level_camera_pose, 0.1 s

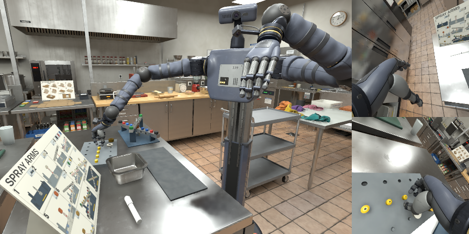R -444 441 1036, 0 100 0, -91 0 42, 15, tips 15 26 124, 15 67 125, 6 43 74, -10 40 66, -21 39 60. L 206 64 517, 0 100 0, 60 0 80, 96, tips 15 12 123, 21 -106 124, 4 -106 125, -13 -107 122, -28 -104 102. Base. Camera 1392, 0 26 97, 100 -1 0
R389610509500600500409500542015t500500500i500500500m500500500r500500500l500500500 L551516379500600500560500580096t500500500i500500500m500500500r500500500l500500500 B500500500

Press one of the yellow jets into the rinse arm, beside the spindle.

R388614509500600500409500542015i499500500r499500500l501500500
